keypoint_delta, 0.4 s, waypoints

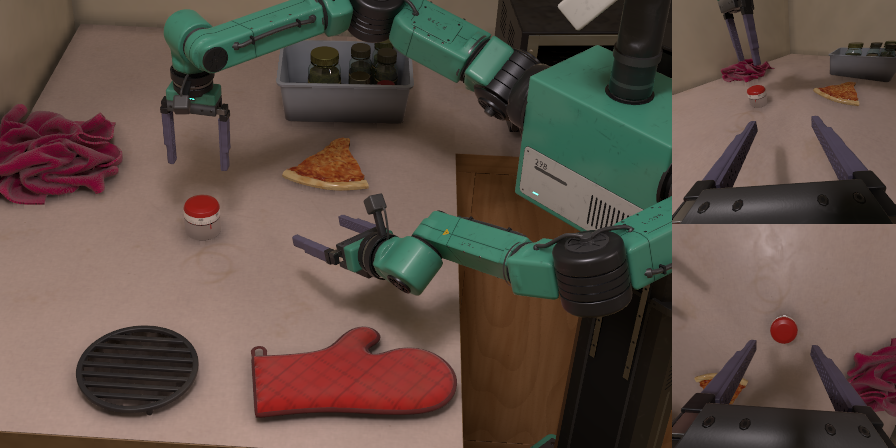R -213 1031 1561, 0 100 0, -98 0 20, 80. L -4 1081 1431, -57 31 77, 80 -1 60, 80. Camera 1181, 1 60 80, 100 -2 0

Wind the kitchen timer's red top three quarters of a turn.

R500494500500499500500500501 L499500500
